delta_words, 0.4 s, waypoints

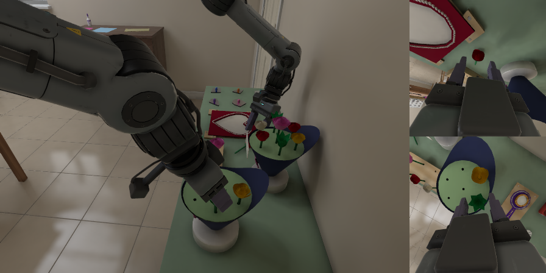R 21 348 306, 36 90 24, 56 0 -83, 50. L 190 489 732, -31 93 -21, 56 0 -83, 51. Base. Camera 559, 0 58 82, 100 0 0

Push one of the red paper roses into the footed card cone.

R left 14 up 35 near 11 tipaway 1 cw 2 tipright 3 L left 13 down 34 near 8 tipright 1 close 3 B500500500
